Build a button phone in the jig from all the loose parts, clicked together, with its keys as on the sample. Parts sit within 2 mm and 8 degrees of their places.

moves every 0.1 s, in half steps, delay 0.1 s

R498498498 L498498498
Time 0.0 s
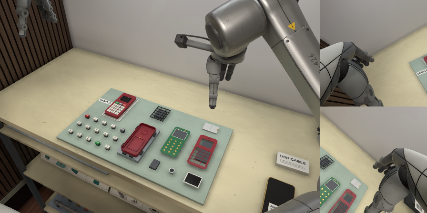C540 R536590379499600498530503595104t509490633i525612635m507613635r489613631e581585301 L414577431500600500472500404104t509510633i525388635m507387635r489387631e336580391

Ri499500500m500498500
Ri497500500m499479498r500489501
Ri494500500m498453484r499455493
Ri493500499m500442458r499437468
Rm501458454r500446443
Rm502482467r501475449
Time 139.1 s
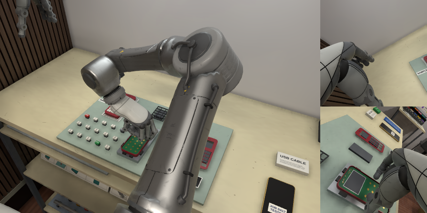C540 R489642386498600501590502457020t515525623i517576625m507547580r489543572e525559351 L414577431500600500472500404104t509510633i525388635m507387635r489387631e336580391

R545496455
R549498448502500498500t500499499i500501499
R553502446505500497500
R558504445505502497500t500498500i500502500
R561502446503502497500
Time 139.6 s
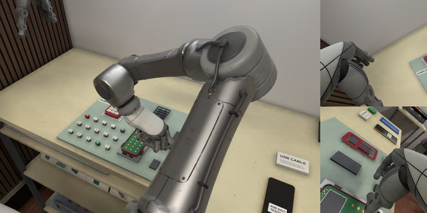C540 R501642375499600505590503457020t516525622i517576623m507547580r489543572e537555342 L414577431500600500472500404104t509510633i525388635m507387635r489387631e336580391

R561500446503502497500t500498500i500502500e547490455
R558500445503500497500
R553500446503500497500t500498500i500502500
R550500450503502497500
R545500457503502497500t500498500
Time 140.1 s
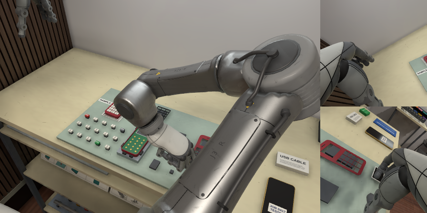C540 R517643360502600509590503456023t515523622i517578624m507547580r489543572e550552328 L414577431500600500472500404104t509510633i525388635m507387635r489387631e336580391

R537502463
R526506475502500498500
R515512487
R508516494e501504504
R507516495
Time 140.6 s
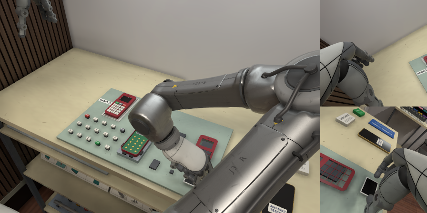C540 R526644352503599512590503456026t515521622i517579624m507547580r489543572e558553320 L414577430500600500472500404104t509510633i525388635m507387635r489387631e336580391

R505512495
hold
hold
hold
R501502496
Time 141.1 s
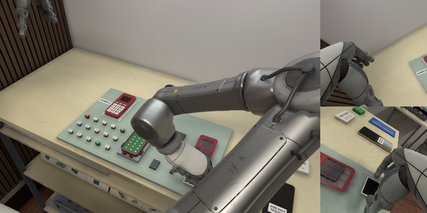C540 R527647352503599512590502456026t515521622i517579624m507547580r489543572e558554320 L414577431500600500472500404104t509510633i525388635m507387635r489387631e336580391

R503506497
R502506498
R500504498
R500502498
hold
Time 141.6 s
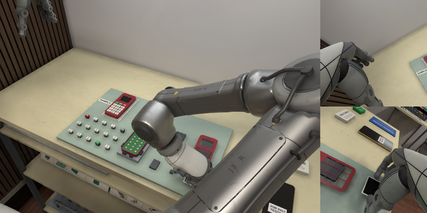C540 R527649352503599512590502456026t515521622i517579624m507547580r489543572e558554321 L414577431500600500472500404104t509510633i525388635m507387635r489387631e336580391

hold
R498500498
Rt500502500i500498500
Rt501505500i500495500
hold
Rt500501500i500499500
Rt500503500i500497499m500500499r500500499
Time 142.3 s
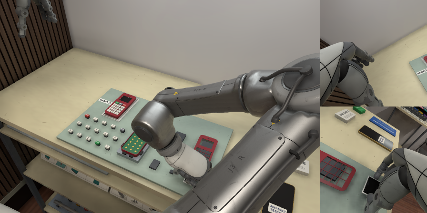C540 R527649352503599512590502456021t515524622i517576624m507547580r489543572e558555321 L414577431500600500472500404104t509510633i525388635m507387635r489387631e336580391

Rt500505499i501495498m500500496r500500497
Rt500505499
Rt500505499i501494499m500500496r500500497
Rm500500497r500500497
Rm500500497r500500497
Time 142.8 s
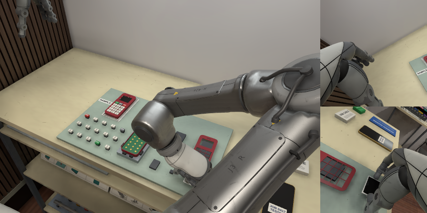C540 R527649352503599512590502456021t515524622i517576624m507547576r489543568e558555321 L414577431500600500472500404104t509510633i525388635m507387635r489387631e336580391

Rm500500497r500500497
hold
Rm500500497r500501497
hold
R500496498
R500494498t501506499m500501499r500502499
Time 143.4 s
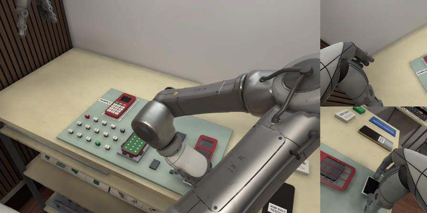C540 R527649352503599512590502456021t515524622i517576624m507547571r489544563e558555321 L414577431500600500472500404104t509510633i525388635m507387635r489387631e336580391

R500492498
R500490500
hold
hold
hold
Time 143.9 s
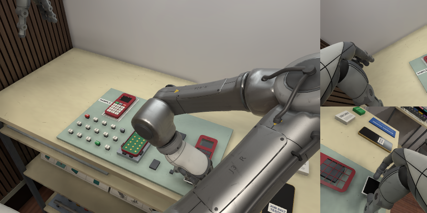C540 R527647352503599512590502456022t515524622i517576624m507548570r489546562e558554320 L414577431500600500472500404104t509510633i525388635m507387635r489387631e336580391

R493490505
R485480513502500498500
R482474516505500497500
R482474516
R481484518
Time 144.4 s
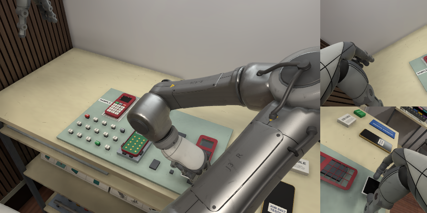C540 R525644355504599514590502456022t515524622i517576624m507548570r489546562e556552321 L414577431500600500472500404104t509510633i525388635m507387635r489387631e336580391

R481494522
R474498531
R467498538502502500500
R462498541e460502542
R462500543
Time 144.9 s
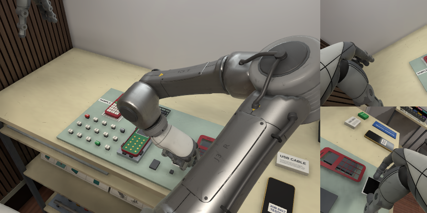C540 R518642363505599514589502455022t515524622i517576624m507548570r489546562e550552328 L414577431500600500472500404104t509510633i525388635m507387635r489387631e336580391

R461500546
R460500548500500500500
R462500551
R460498550
R459496546
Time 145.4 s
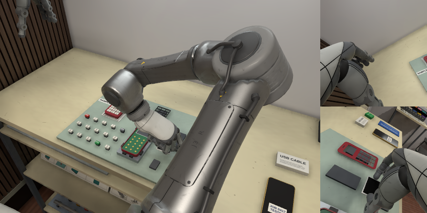C540 R507642376505599513589501455022t515524622i517576624m507548570r489546562e538554340 L414577431500600500472500404104t509510633i525388635m507387635r489387631e336580391

R460498542
R465500537
R470500534502500500500e462508524
R475498529
R478498526
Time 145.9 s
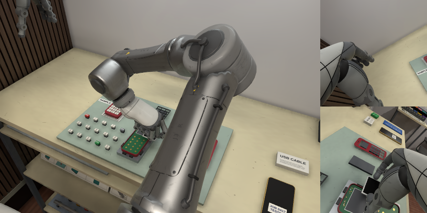C540 R497642388505599513589501454022t515524622i517576624m507548570r489546562e527556348 L414577431500600500472500404104t509510633i525388635m507387635r489387631e336580391

R485502519
R490506510
R492508506
R492508508
hold
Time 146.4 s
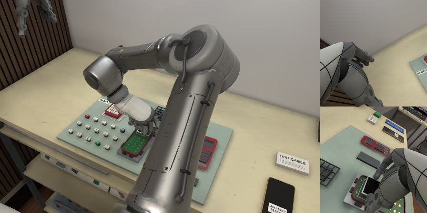C540 R492643394505599514589501454022t515524622i517576624m507548570r489546562e522558352 L414577431500600500472500404104t509510633i525388635m507387635r489387631e336580391

hold
hold
hold
hold
R500500498502500498500
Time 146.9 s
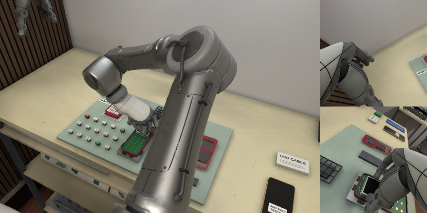C540 R491644394505599514589502455022t515524622i517576624m507548570r489546562e521559352 L414577431500600500472500404104t509510633i525388635m507387635r489387631e336580391

R500502498507500497500
R501504496507500497500
R501504496507500497500
hold
hold
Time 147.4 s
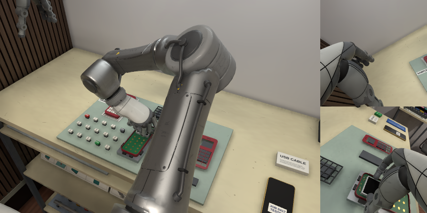C540 R491645395507598519589502455022t515524622i517576624m507548570r489546562e521559352 L414577431500600500472500404104t509510633i525388635m507387635r489387631e336580391

hold
Rt500503500i500497499
Rt500501500i500499500
Rt500499500i500501500
hold
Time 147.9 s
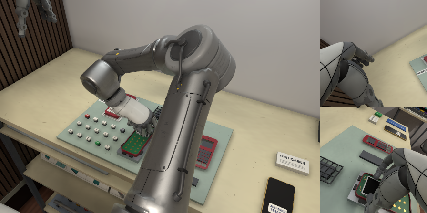C540 R491645395508598519589502455022t515524623i517576624m507548570r489546562e521559352 L414577431500600500472500404104t509510633i525388635m507387635r489387631e336580391

Rt500498500i500502500
Ri500503500m500499503r500499503
Rt500500499m500500506r500499505
Ri500501499m500500507r500498507
R500498498498500502500t500501500m500500506
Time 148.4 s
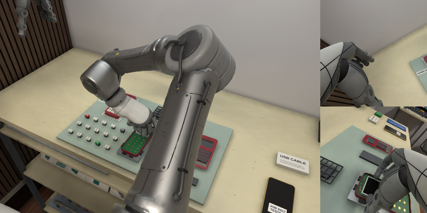C540 R491645395508598519589502455024t515522622i517579624m507547573r489545565e521559352 L414577431500600500472500404104t509510633i525388635m507387635r489387631e336580391

R500498498495500503500i500499499m500500504r500499504
R502496498493498505500m500500503
R502494498493498505500
R502494498495498503500
hold
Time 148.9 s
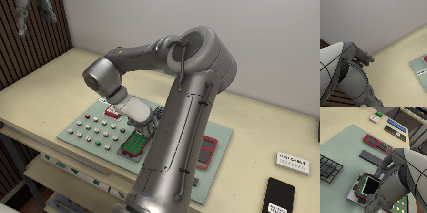C540 R491644395505599514589502455023t515523622i517578623m507547580r489544571e522559352 L414577431500600500472500404104t509510633i525388635m507387635r489387631e336580391

hold
hold
R500500498498500502500t501503500i500497500
R502500498t501505500i500495500
R502498498498498502500t501505500
R502498498495498503500t501505500i501496500
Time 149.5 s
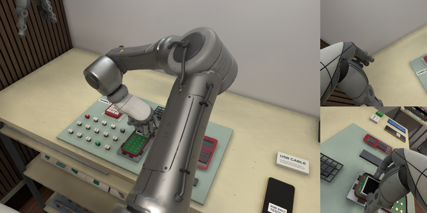C540 R491644395504599512590502456020t516526622i517576623m507547580r489544571e522560352 L414577431500600500472500404104t509510633i525388635m507387635r489387631e336580391

Rt500503499
R503500497498500502500t501510497i502490497m500500498r500500498
R503502497498498502500t500501500i500498500m500500501r500500501
R500504498t500504499i500496499m500500499r500499500
R500504498500500500500t499496502i499504502m500500501r500500501
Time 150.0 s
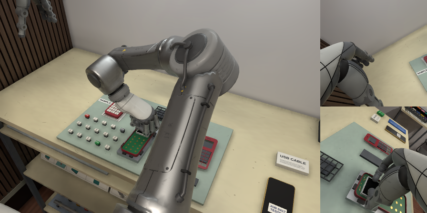C540 R492644395502600509590502457006t517535621i519567622m507547579r489544570e523560352 L414577431500600500472500404104t509510633i525388635m507387635r489387631e336580391

R500504498
hold
R503504497
R503506497i499502501
R502506498t500498500i499503501
